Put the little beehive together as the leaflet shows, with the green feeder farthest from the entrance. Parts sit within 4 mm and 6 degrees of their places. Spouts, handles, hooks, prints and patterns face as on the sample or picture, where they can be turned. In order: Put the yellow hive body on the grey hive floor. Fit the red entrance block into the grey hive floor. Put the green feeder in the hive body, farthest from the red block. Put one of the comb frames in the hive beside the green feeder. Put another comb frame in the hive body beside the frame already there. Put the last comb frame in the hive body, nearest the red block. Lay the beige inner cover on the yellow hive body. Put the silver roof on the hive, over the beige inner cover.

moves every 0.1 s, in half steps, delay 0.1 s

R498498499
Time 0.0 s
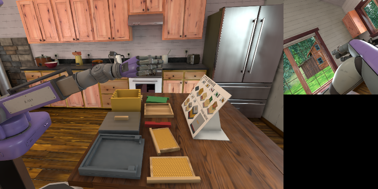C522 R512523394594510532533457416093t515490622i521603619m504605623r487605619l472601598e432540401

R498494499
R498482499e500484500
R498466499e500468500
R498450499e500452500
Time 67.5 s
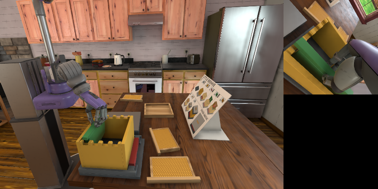C522 R451580377484597480599515495014t515532622i521561622m504561623r488559620l472559608e417530404

R500518500
R502512501
hold
R499500502
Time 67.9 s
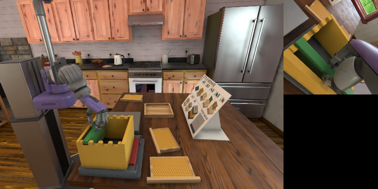C522 R451583376484597480599515495014t515532622i521561622m504561623r488559620l472559608e417533404

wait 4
R501498503
hold
hold
hold
R499500502t499511496i499494498m500498499r500497499
Rt499500500i500499500m500499500r500499500
Rt500499500i500501500m500501500r500501500l500501500
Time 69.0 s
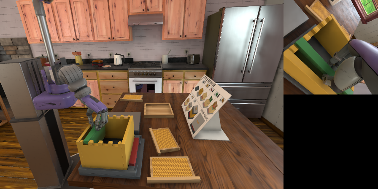C522 R451583377484597480599515495014t515532622i521561623m504561623r488559620l472559608e417534404

Rt500499500m500501500
R500498500t500499500i500501500m500502500r500502500l500502500
R502494501t500498500i500501500m500502500l500502500
R502484501t500495500i500504500m500504500r500504500l500505500
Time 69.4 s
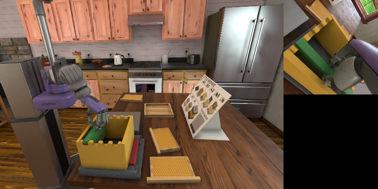C522 R451583377484597480599516495016t515531622i521563623m504562623r488561620l472560608e417534404

R503476502t500497500i500501500m500501500r500501500l500501500
R522470506501496498500t500495499i500504500m500504500r500504500l500504500
R547468512499494497500t500494500i500506500m500506500r500508500l500510500
R577470519499492497500t500493500i500510500m500509500l500512500
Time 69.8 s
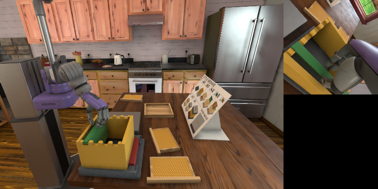C522 R453579377484597480599515496023t515527622i521565623m504565623r488563620l472563608e418530404

R599474525497492498500t500491500i500511500m500511500r500509500l500512499
R612482528497492498500t500490500i500511500m500511500r500510500l500512498
R613488529499492497500t500489500i500511500m500511500r500512500l501511498
R617496531500492496500t500489500i500511500m500511500r500513500l500512497
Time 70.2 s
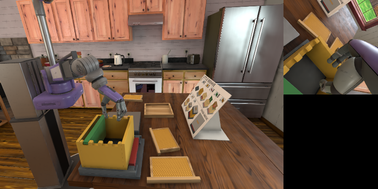C522 R471574381486597478599514501044t515518622i521577623m504577623r488574620l472577607e434526406

R617504531498492496500t500489500i500511500m500512500r500514499l500511497
R614520532498492496500t500488500i500511499m500512500r500514499l500509497
R607534532499492495500t500488500i500511498m500512500l500508497
R597554533500494493500t500488500i500511497m500511500r500512500l500508496
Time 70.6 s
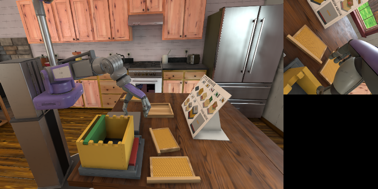C522 R495575387489596476599513507072t515504622i521591623m504591623r488591619l472591604e454527410

R590568533499494490500t500488499i500510497m501511499r500509501l500509495
R579582532499494490500t500488497i500511495m501511497r500510499l500509495
R568592530499494490500t500489495i500514493m500511495r500512495l500510493
R556598527500494488500t500489495i500511494m500511494
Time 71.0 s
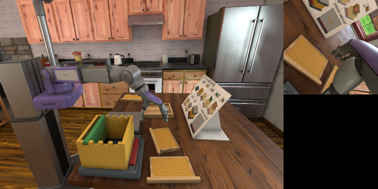C522 R514588394495597475599508511093t515490621i521604619m504605622r487604620l472601598e469539414

R542598523500494488500t501491496i500505496m500509495r500506496l500505496
R527584517499496490500t498495498i500503497r500506496l500505496
R516566512498496492500t500498499r500505497l500504496
R506536506
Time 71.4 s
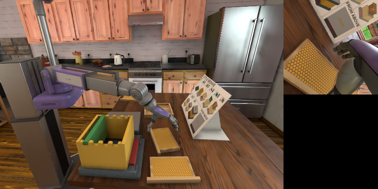C522 R524608399502597475599502515093t515478616i522614613m504617616r487614614l472609593e475556417

hold
hold
Rl500499501
hold
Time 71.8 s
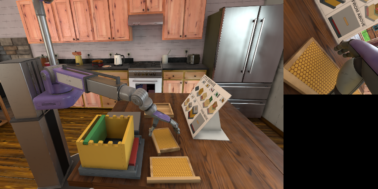C522 R525612399504597474599500516093t515478616i522616612m504617616r487617612l472612590e475561417

hold
hold
Rl500501500
hold
Rl500501499
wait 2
R497516498
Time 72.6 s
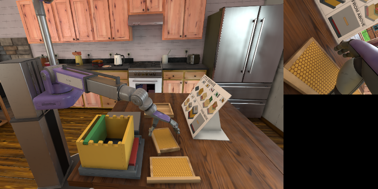C522 R525612399504597475599500516093t515478616i522616612m504617616r487617612l472612590e475561417

R498532496t500502500i500496502m500498501r500498501l500499501
R498534496t500505502i500493504m500494503r500495503l500495504
R499522497t500509504i500490506m500491505r500491505l500492506
R498510499t500511506i500489506m500489506r500490506l500490507
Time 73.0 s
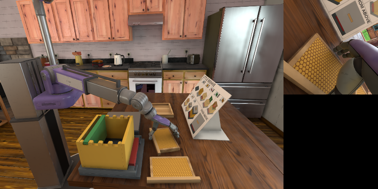C522 R525618399504597475599500516093t515481617i522611615m504614618r487615614l472610592e475565417

R499502502i500498501m500490505r500490505
Rt500500501i500501499m500496503r500497502l500496503
Rt501498498i500494502m500501499r500497501l500497502
Rt501506500i500490504m500500499
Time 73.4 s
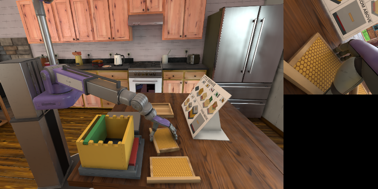C522 R525618399504597475599500516093t515484620i521609616m504607623r487606619l472601598e475566417

Rt500514502i500488504m500498499r500496501
Rt500517504m500496501
Rt499516503i500487504m500493502r500496501l500499501
Ri500485504r500495502l500498501
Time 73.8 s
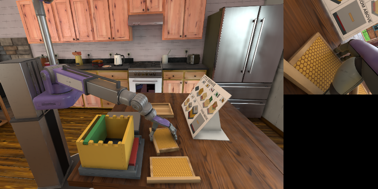C522 R525619399504597475599500516093t515487620i521608617m504606622r487606619l472600599e475567417

Ri500485505
hold
hold
R496478500501504503500
R494452499501508503500
